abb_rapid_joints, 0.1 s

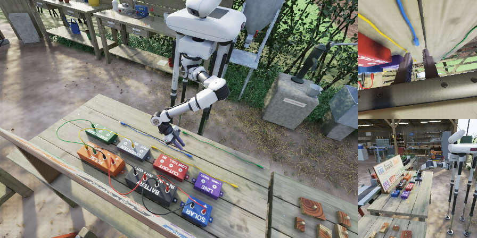R joints -50 106 119 118 -71 -102 23, 658 157 61, 1 75 -67, -100 1 0, 22. Torso joints 662. Base. Camera 1208 311 854, -67 -24 -71, -42 90 9
MoveAbsJ [-49.6,105.8,119.1,117.9,-71.4,-101.6,22.6], vmax, fine, tool0;
g_MoveTo 21.6;
Set_torso [661.6];
Set_base [0.0,0.0,0.0];

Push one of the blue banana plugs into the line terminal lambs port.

MoveAbsJ [-50.2,105.6,119.6,117.6,-70.7,-100.9,23.1], vmax, fine, tool0;
Set_base [0.0,0.1,0.0];
